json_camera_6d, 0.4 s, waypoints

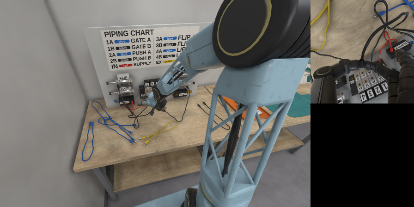R -11 22 894, -18 32 93, -90 -44 -2, 6, tips 0 -17 158, 30 95 176, 0 12 161, -30 95 176. Base. Head -16 40. Camera 749, 0 -77 -64
{"arm": {"position": [-0.011, 0.022, 0.894], "rotation": [-0.401, 0.840, -0.364, -0.899, -0.438, -0.020], "gripper": 0.006, "thumb": [0.000, -0.017, 0.158], "index": [0.030, 0.095, 0.176], "middle": [0.000, 0.012, 0.161], "ring": [-0.030, 0.095, 0.176]}, "base": [0.000, 0.000, 0.000], "head": [-0.281, 0.698]}

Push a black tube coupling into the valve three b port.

{"arm": {"position": [-0.001, 0.016, 0.909], "rotation": [-0.311, 0.863, -0.398, -0.919, -0.380, -0.106], "gripper": 0.000, "thumb": [0.000, -0.008, 0.153], "index": [0.030, 0.093, 0.177], "middle": [0.000, -0.002, 0.153], "ring": [-0.030, 0.093, 0.177]}, "base": [0.000, 0.000, 0.000], "head": [-0.281, 0.698]}
